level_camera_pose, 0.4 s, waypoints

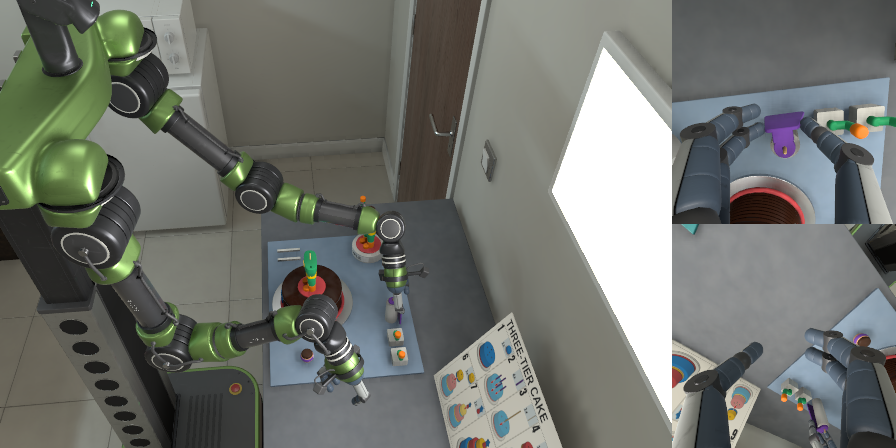R 13 1197 631, 0 100 1, -78 0 62, 45, tips 0 -32 146, 12 31 146, -12 31 146. L 172 1279 941, 21 98 3, -11 5 -99, 40, tips 0 26 148, 12 -33 147, -12 -28 148. Base. Camera 1370, 0 72 69, 100 0 0
R503799408500600501422500562045t500500500i500500500m500500500 L543820485521598503489505401040t500500500i500500500m500500500 B500500500

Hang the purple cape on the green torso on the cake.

L543814485521598503489505401036t500498500m500503500
